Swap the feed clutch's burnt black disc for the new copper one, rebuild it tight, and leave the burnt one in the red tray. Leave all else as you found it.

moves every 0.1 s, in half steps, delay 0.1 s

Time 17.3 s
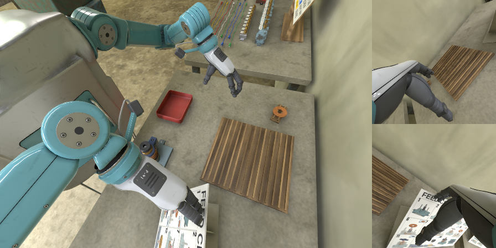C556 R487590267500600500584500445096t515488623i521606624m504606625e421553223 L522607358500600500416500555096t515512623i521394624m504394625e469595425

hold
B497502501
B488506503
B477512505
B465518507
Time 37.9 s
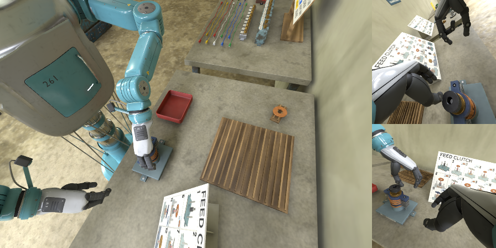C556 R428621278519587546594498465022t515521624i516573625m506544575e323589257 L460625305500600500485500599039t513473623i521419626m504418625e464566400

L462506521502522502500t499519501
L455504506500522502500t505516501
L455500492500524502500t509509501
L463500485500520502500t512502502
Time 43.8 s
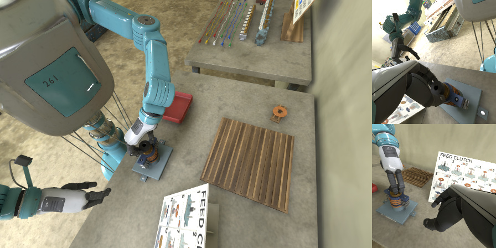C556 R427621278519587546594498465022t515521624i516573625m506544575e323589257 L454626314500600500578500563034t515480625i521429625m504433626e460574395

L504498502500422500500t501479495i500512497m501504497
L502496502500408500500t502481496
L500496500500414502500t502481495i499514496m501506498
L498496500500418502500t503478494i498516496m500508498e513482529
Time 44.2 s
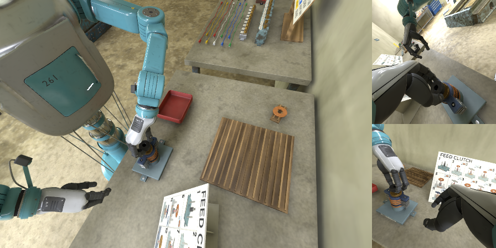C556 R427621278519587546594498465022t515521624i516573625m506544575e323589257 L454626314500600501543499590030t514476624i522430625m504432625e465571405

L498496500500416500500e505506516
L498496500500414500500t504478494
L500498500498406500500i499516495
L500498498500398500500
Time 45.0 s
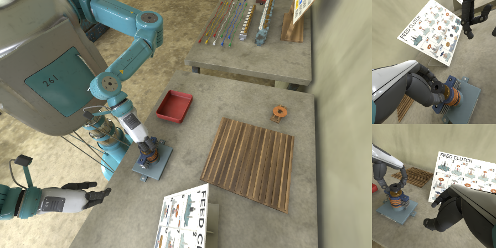C556 R427621278519587546594498465022t515521624i516573625m506544575e323589257 L454625314499600500422499563030t516477624i521431625m504433625e462574399

L498500500502390500500e442494410
L496500500502390500500e440478412
L496500502502420498500
Le477488470
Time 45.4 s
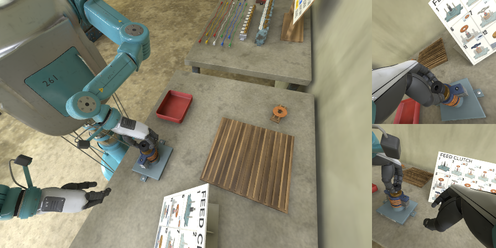C556 R427621278519587546594498465022t515521624i516573625m506544575e323589257 L454625314499600499401499490030t516477624i521431625m504433625e451573382

L498500502502492500500
hold
L500500500t501477493
hold
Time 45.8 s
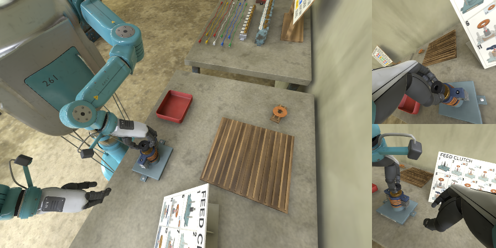C556 R427621278519587546594498465022t515521624i516573625m506544575e323589257 L454625314500600499403500474030t516477624i521431625m504433625e448572378

hold
L500490500
L504480502e508480503
L517480514500502500500e522470518
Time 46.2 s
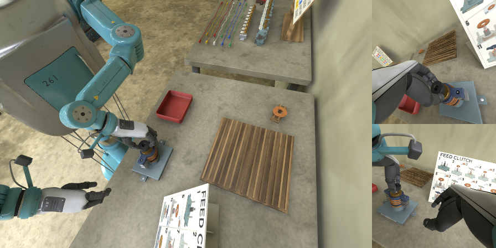C556 R427621278519587546594498465022t515521624i516573625m506544575e323589257 L454624314500600500403500474030t515477624i521431625m504433625e448572378

L534486529500506500500e535478533
L554494545500512500500e547488556
L569498558500514500500e554490571
L578500565500516500500
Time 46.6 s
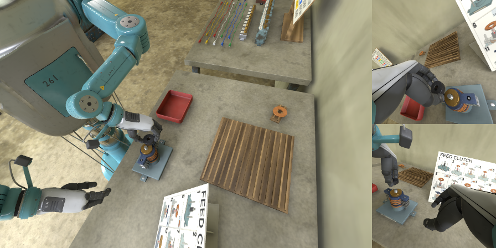C556 R427621278519587546594498465022t515521624i516573625m506544575e323589257 L461621319500600500402500479030t515477624i521431625m504433625e454567384

L578502567500516502500
L580510567500516502500
L580518567500516500500
L576530565502518500500
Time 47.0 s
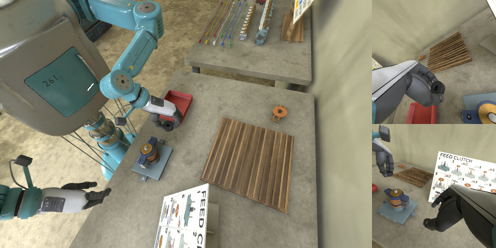C556 R427621278519587546594498465022t515521624i516573625m506544575e323589257 L477622333499600499401499490030t515477624i521431625m504433625e465566402

L575538563500518500500
L571546561500516500500
L569552558500516498500
L565560554500518498500
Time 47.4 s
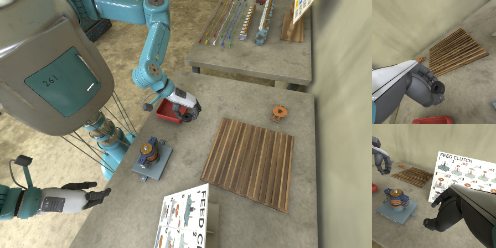C556 R427621278519587546594498465022t515521624i516573625m506544575e323589257 L493630346499600500400499502030t515477624i521431625m504433625e469569419

L558566549500518500500
L537570533500514500500e495522528
L517568516500512500500e493526509
L504554502500510500500e494522499
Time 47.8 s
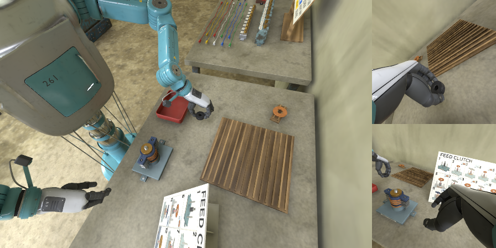C556 R427621278519587546594498465022t515521624i516573625m506544575e323589257 L504643356499600500401499514030t515477624i521431625m504433625e468574429

L500540500e494520497
L500528500e496512496
L500520500
L500510500
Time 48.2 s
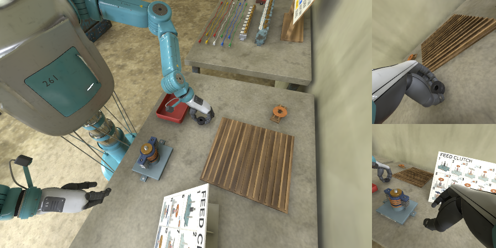C556 R427621278519587546594498465022t515521624i516573625m506544575e323589257 L505653356499600500402499519030t515477624i521431625m504433625e467578428

hold
hold
hold
Lt502483496i499512497m501506498
L500498500t501494499i500504499m500502499
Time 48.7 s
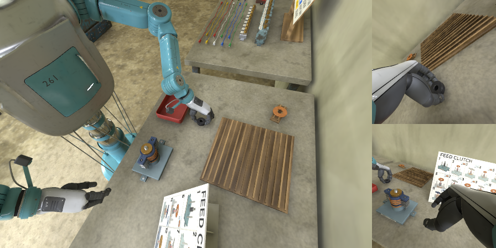C556 R427621278519587546594498465022t515521624i516573625m506544575e323589257 L505654356499600500402499519030t515477624i521431625m504433625e467579428

Lt500501500i500499500m500499500
L502496500t500501500i500499500m500498500
L502488500t500501500i500498500m500498500
L500472500498500500500t500502500i500498500m500498500
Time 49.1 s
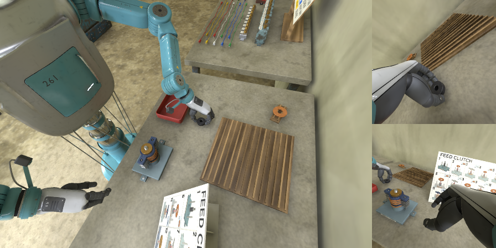C556 R427621278519587546594498465022t515521624i516573625m506544575e323589257 L505654356499600500402499519034t515479624i521429625m504431625e467579428

L494448499496502500500t500505500i500495500m500493500
L482430498494502499500t500509500i500490500m500488500
L454430498486506503500t500507500i500492500e506468541
L426440495475508506500
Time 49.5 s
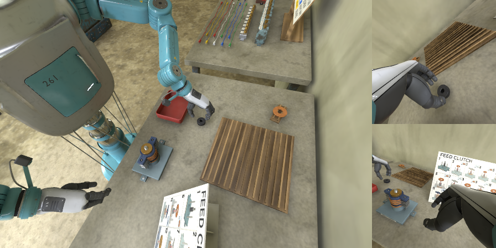C556 R427621278519587546594498465022t515521624i516573625m506544575e323589257 L502642356500600496402500520049t515486624i521422625m504422625e468575432

L408450496469510507500t500501500
L402454495467512507500
L400454495467512509500
L400456493467512511500e488502547
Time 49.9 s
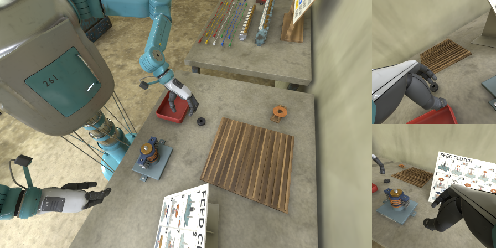C556 R427621278519587546594498465022t515521624i516573625m506544575e323589257 L483631354494597475404501527054t515488624i521419625m504419625e467572444

L404458493469512509500e488502539
L414462494471510509500e489504533
L438472496479508508500
L462482497488506505500
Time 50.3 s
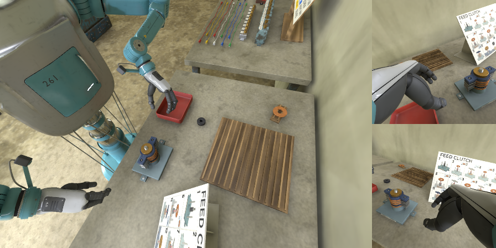C556 R427621278519587546594498465022t515521624i516573625m506544575e323589257 L464623352486589456406502534054t515488624i521419625m504419625e465573452

L482494498
L494498499498502502500
hold
L500500500500500500500
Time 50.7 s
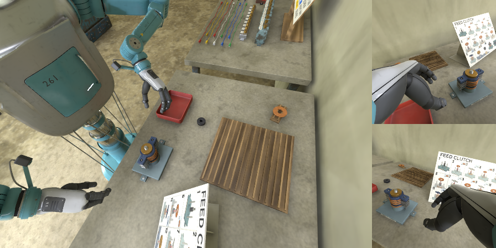C556 R427621278519587546594498465022t515521624i516573625m506544575e323589257 L460621352483586453407502536054t515488624i521419625m504419625e464574454

hold
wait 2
Lt500501500i499498500m500501500
Lt500506501i498492501m500510497
Lt500514501i496484501m501529479
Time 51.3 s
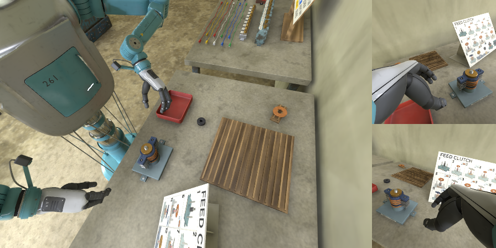C556 R427621278519587546594498465022t515521624i516573625m506544575e323589257 L460621352483587453407502536054t515488624i521419625m504419625e464574454

Lt500520499i495482499m502535460
Lt500518498i496484497m502524456
Lm501509474
Lm501503491
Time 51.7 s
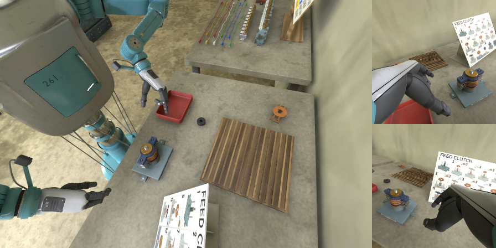C556 R427621278519587546594498465022t515521624i516573625m506544575e323589257 L460621352483587453407502536066t515508624i516399625m506455587e464574454

Lm500500495
Lm500500496
R504502504 L500502496t500490502i500505502
R511504511 L501506488t500485502i500511502
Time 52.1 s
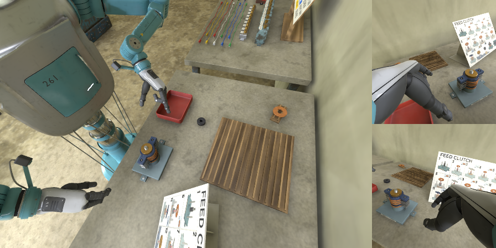C556 R427621278519587546594498465022t515521624i516573625m506544575e323589257 L460621352483587453407502536072t515512623i515394624m506456575e464574454

R526512522 L503514472t500485501i500511501
R543520536 L502520456t500489500i500512500
R560526550 L501530440t500491500i500511500
R569528558 L503538426t500489500i500512500
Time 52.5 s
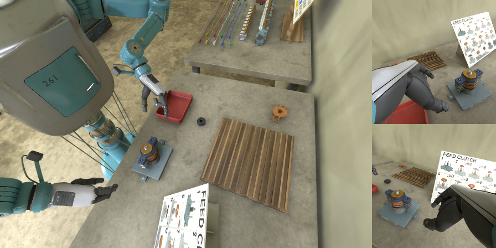C556 R432623283519587546594498465022t515521624i516573625m506544575e329594259 L461623346483587453407502536049t515496625i515407625m506457574e465576449

R567538560 L499548426t500488500i500512500e501532424
R557554559 L494558435t500490500i500512500e494534433
R541562554 L490562451t500500499i500503500e489538447
R524562544 L489556463t501492499i501510499m500500498e487536461
